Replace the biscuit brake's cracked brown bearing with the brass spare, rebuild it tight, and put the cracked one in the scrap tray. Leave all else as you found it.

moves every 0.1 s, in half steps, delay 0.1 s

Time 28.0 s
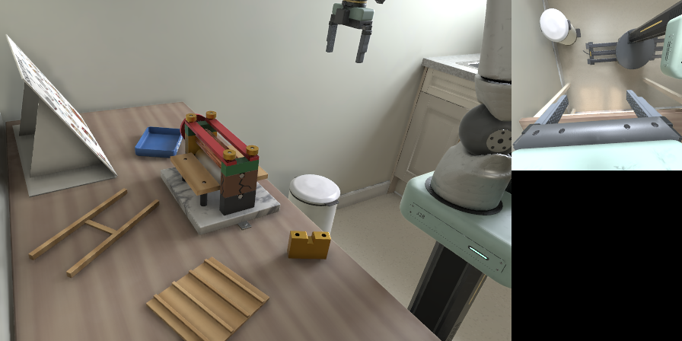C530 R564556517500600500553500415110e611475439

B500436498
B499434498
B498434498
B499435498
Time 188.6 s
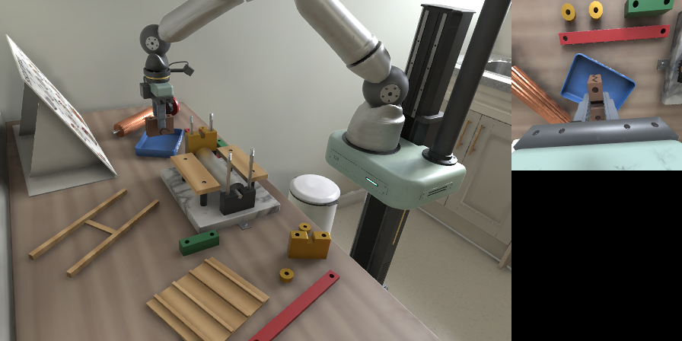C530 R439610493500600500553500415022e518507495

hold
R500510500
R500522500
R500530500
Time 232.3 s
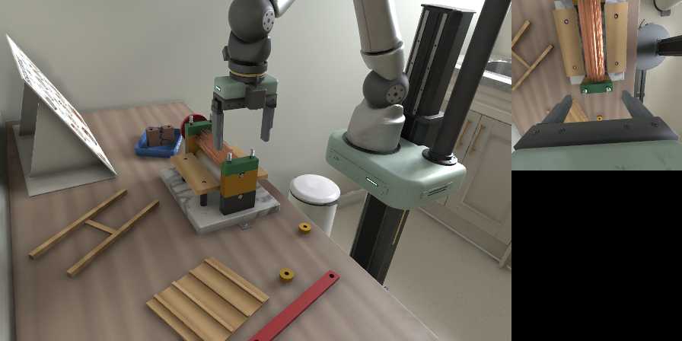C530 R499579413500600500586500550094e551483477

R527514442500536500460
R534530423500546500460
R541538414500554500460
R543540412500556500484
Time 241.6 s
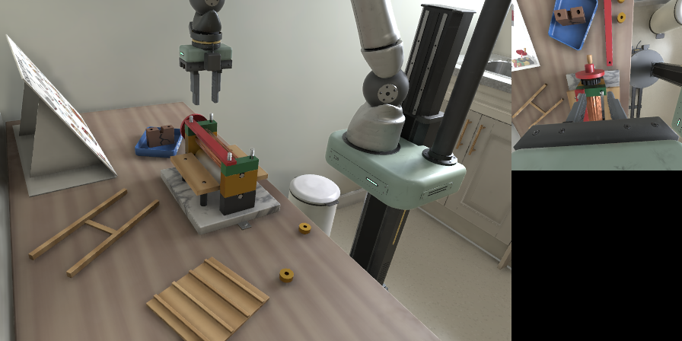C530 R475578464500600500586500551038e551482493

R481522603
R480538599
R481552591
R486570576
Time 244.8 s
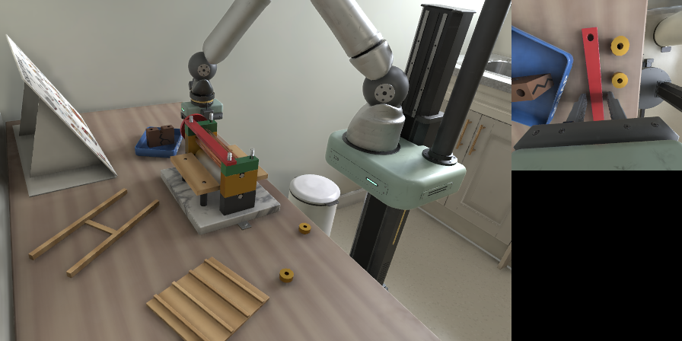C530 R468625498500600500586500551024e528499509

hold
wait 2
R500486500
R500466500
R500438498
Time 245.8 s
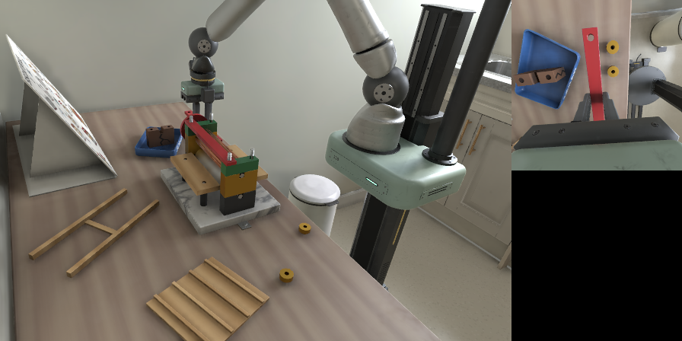C530 R469607497499600500586501551021e538491507

R517404460
R521414445
R526424432
R529436424
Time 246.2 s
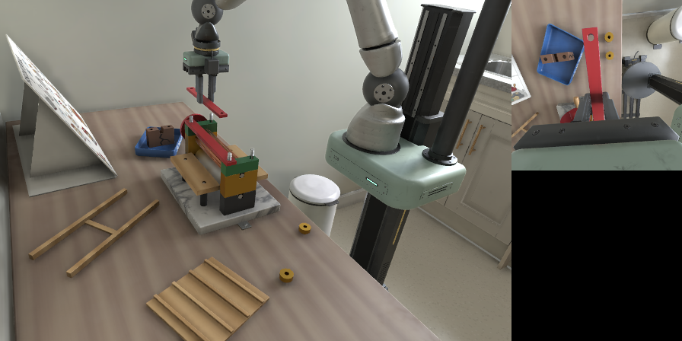C530 R472586488499600500586501551021e550483501

R533446415
R537462411
R536474407
R536488405
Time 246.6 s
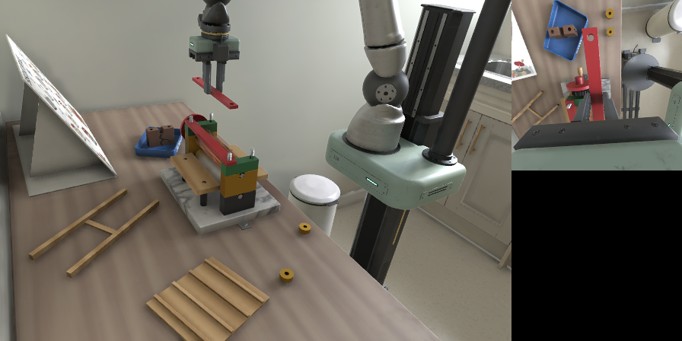C530 R480574470499600500586500551021e559479494

R538498402
R536512407
R533526415
R524532436
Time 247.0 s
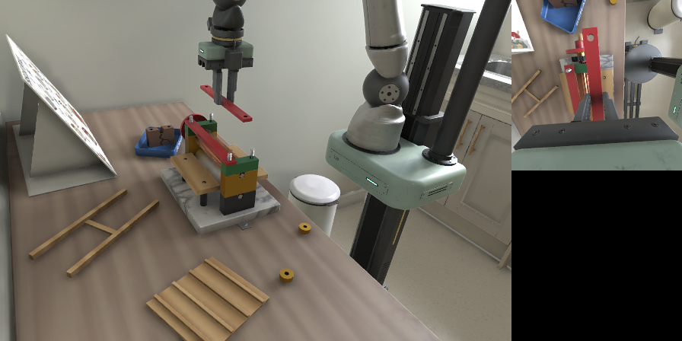C530 R488574449499600500586500551021e560478489

R515530462
R508524483e482508500
R503516494
R500506500
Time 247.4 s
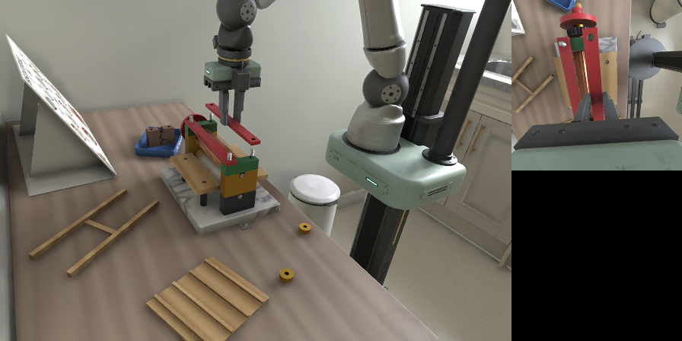C530 R492581439500600500586500551021e556480486

hold
hold
hold
R500510500
R500520500
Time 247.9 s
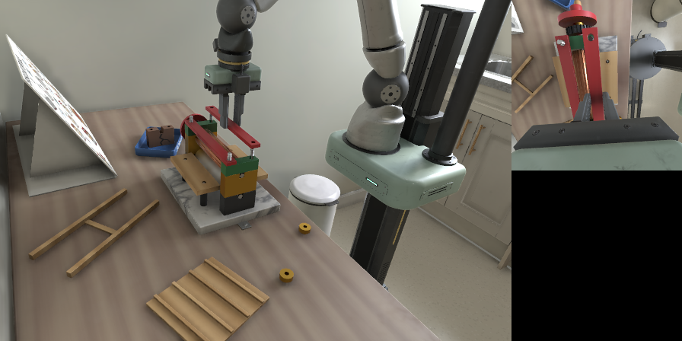C530 R492582439500600500586500551021e556480487

R500526500
R500526500
R500520500
R500512500
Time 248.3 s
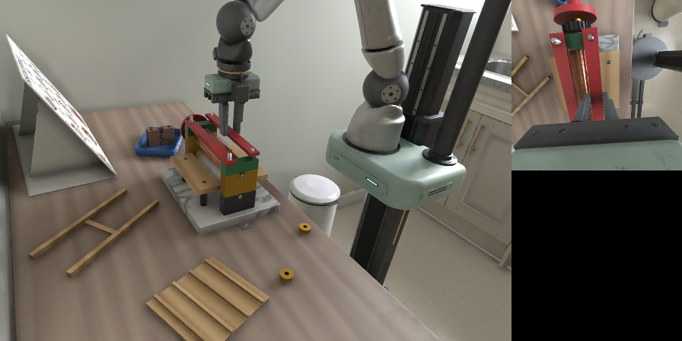C530 R492587439500600500586500551021e553481486

R500504500
hold
hold
hold
R500502500500500500517
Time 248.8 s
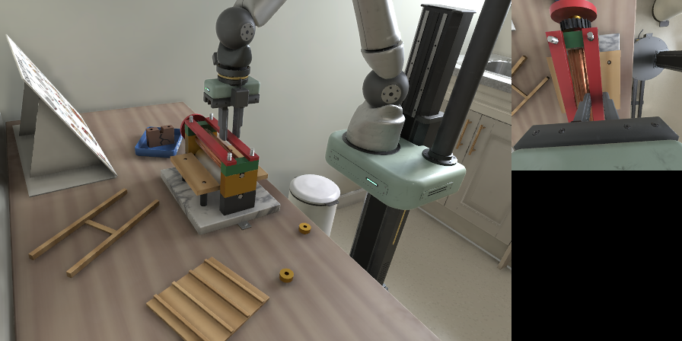C530 R492589439500600500586500551021e552482486

hold
hold
hold
R500496502
R500486500
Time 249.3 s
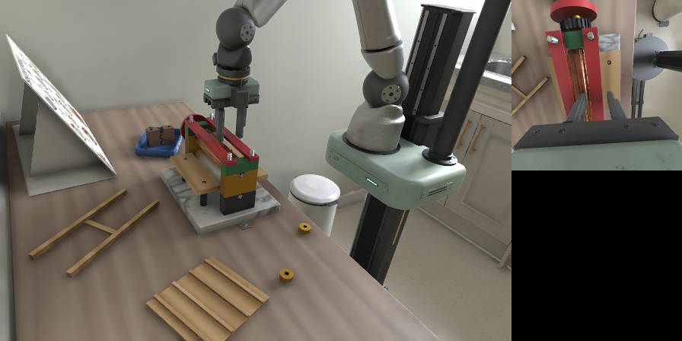C530 R492590439500600500586500551038e552482486

R502472498
R508458483500494500500
R517450463500488500500
R530462438500482500500
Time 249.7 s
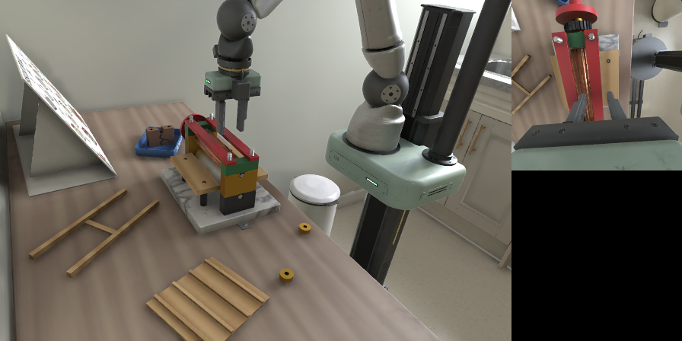C530 R493584437499600500585500553038e555480486

R540482418500476500500
R542502406500474498500
R542514406500474498500
R543522408500474500500
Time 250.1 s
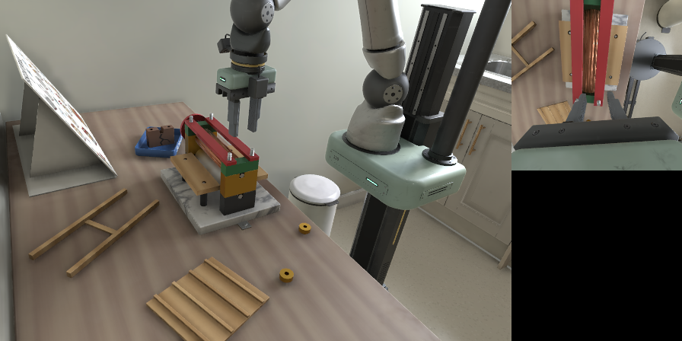C530 R500579421500600500575500566038e555481481

R543528410500474500500
R541536410500474500500
R539540412498474500500
R540546416498474500500
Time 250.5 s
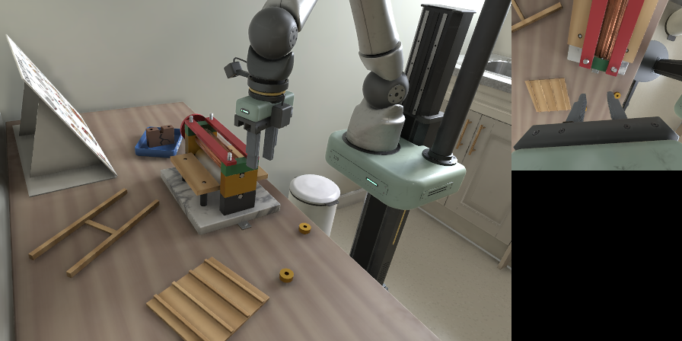C530 R510585400500600501560499580038e548486472

R540552418500476500500
R536558423500478500500
R533564427498480500500
R528572438498482500500
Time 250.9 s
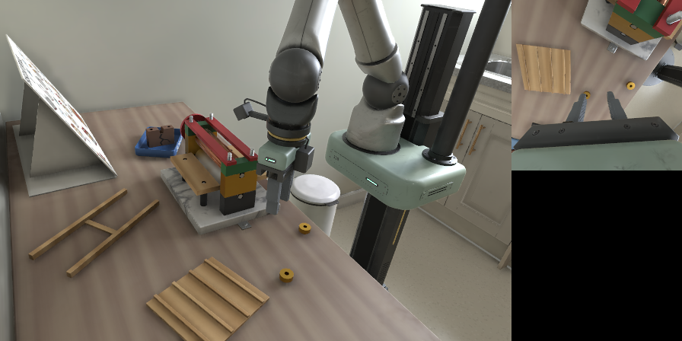C530 R518596382500600501544499590038e541494458

R524576449500484500500
R516566466500490500500
R508552483
R501532494498498502500
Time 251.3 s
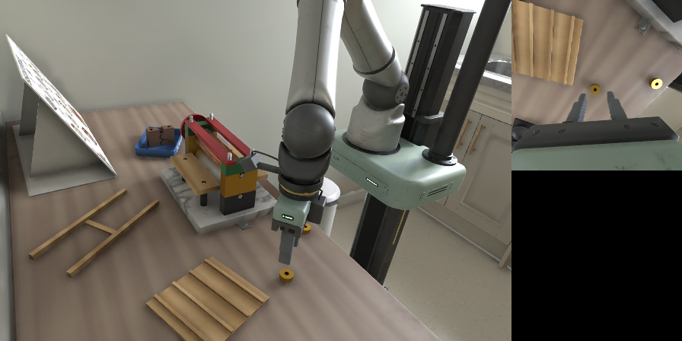C530 R524612371501600501534499594038e536505446

R502518498
hold
R498502502
hold
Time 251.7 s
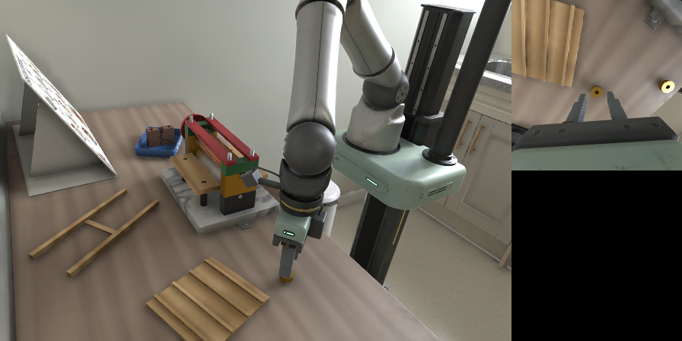C530 R524617370500600500533500594038e536507444

R500500500
R500502500
R500510500
R500522502
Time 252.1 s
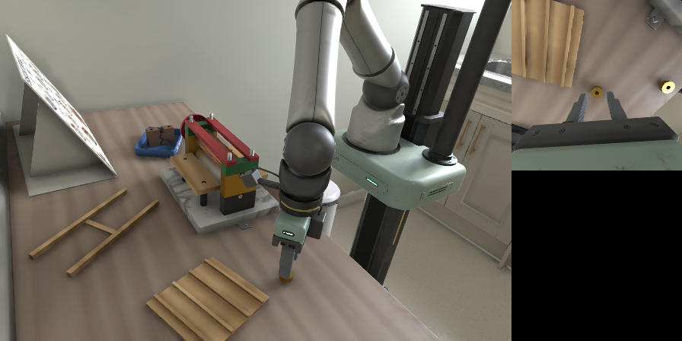C530 R524618370499600500533500594038e535507444

R500530502
R500532500
R500524500
R500514500
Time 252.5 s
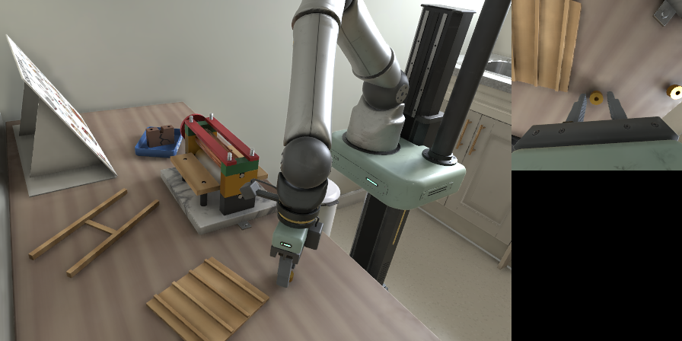C530 R524624370500600500533500594038e534510442

R500506500
hold
hold
R500500500500500500462
hold
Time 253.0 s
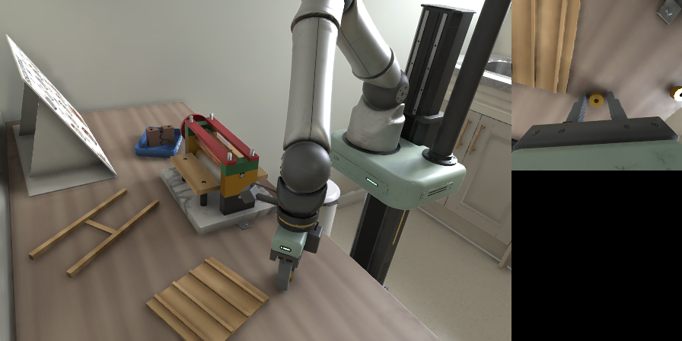C530 R524625370500600500533500594038e534511441

hold
hold
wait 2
R500486500
R498468502
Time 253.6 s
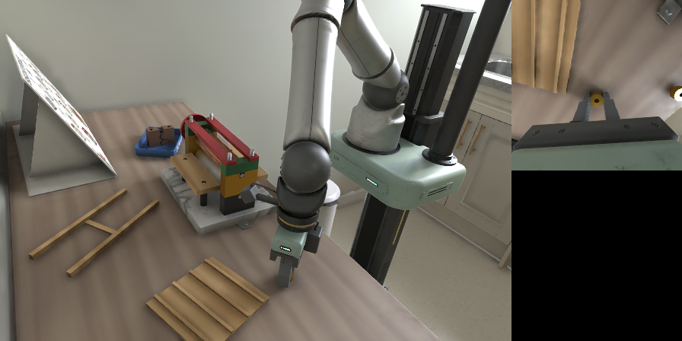C530 R524625370500600500533500594023e534511441

R495442511500496500500
R493420521500492498500
R485412538500486500500e506454560
R478414551500480500500
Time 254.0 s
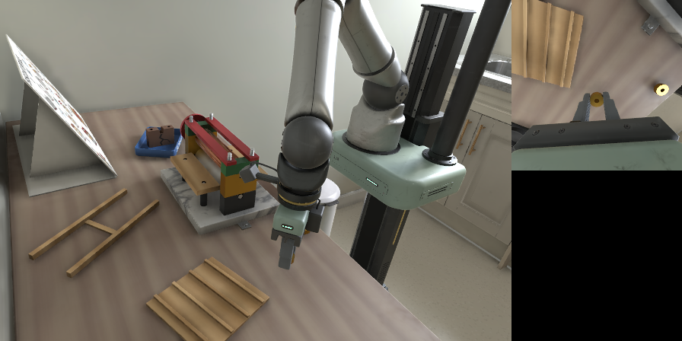C530 R523613373500600500530500595023e536504447

R474422562502474500500
R473428570502472500500
R470434577500470498500
R468440581500468498500
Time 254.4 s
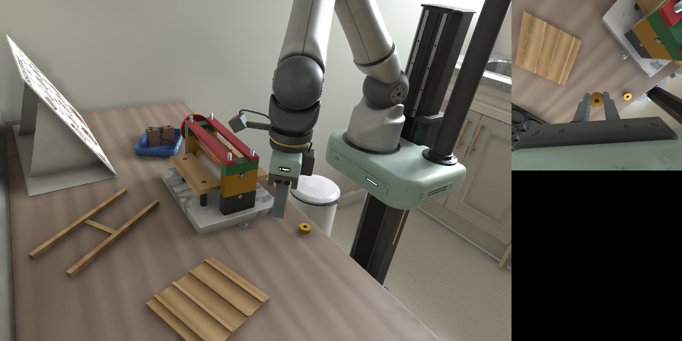C530 R517595386499600500512500599023e538494463

R466448583502466500500
R465454585502466500500
R466464583500466500500
R469474575500470500500
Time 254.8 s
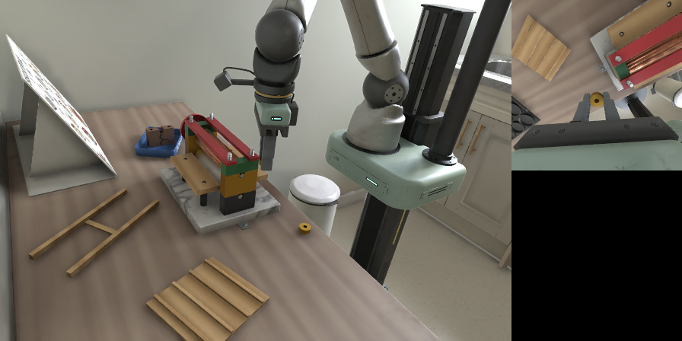C530 R510583404500600500487500599023e544486479

R479490553500478500500
R486504532500486500500
R494512515
R499512504502498500500
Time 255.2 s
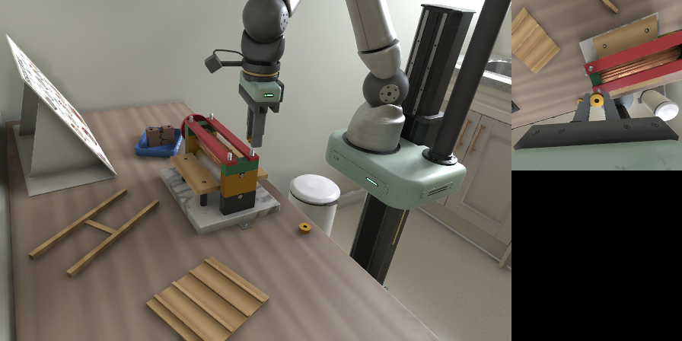C530 R505581417500600499469500595023e547484488

R500508500
hold
hold
R498510500
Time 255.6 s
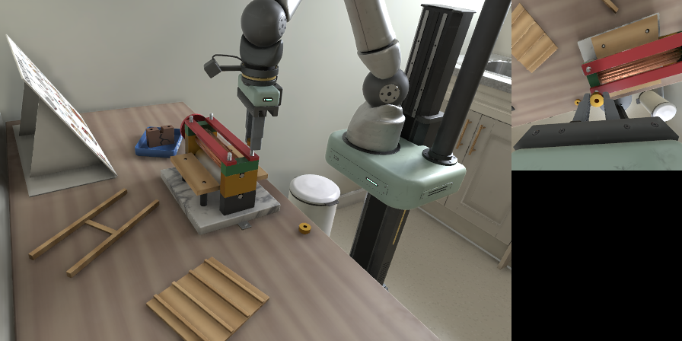C530 R505582417500600500468500595023e546484487

R498520500
R500520500
R502514498498508500500
R500508500500546500500
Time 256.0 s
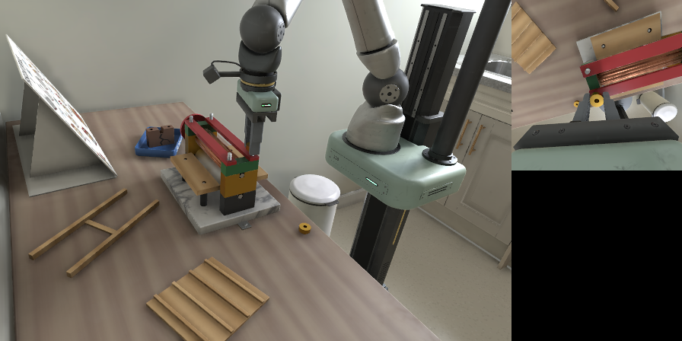C530 R505585417500600500469500595023e544485487

R500504500500588500500
R500504500500608500500
R500504500500610500500
R500504500500610500500
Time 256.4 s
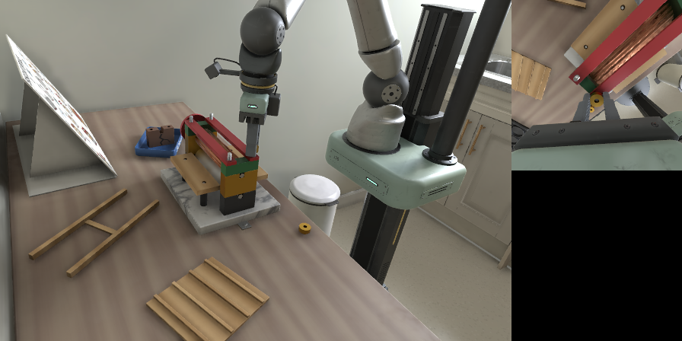C530 R505586417500600500523500597023e548483483

R500504500500610500500
R500504500500612500500
R500504500500612500500
R500504500500610500500
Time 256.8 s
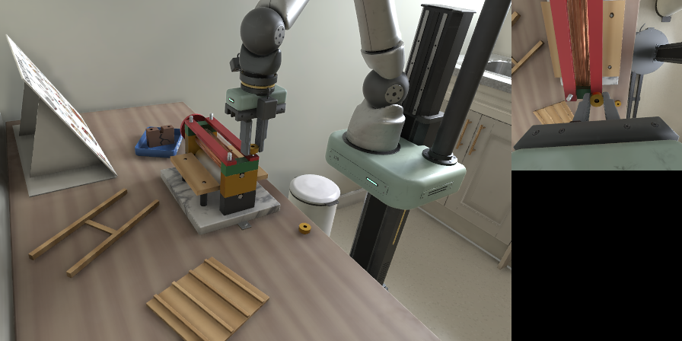C530 R505586417500600500588500548023e553482479

R500504500500610500500
R500504500500610500500
R500504500500612500500
R500504500500612500500
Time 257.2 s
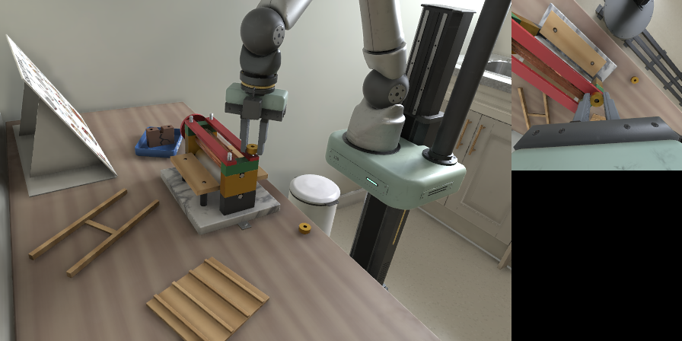C530 R505586418500600500595500468023e556481475

R500504500500610500500e507500491
R500504500500612500500
R500504500500612500500
R500504500500610500500
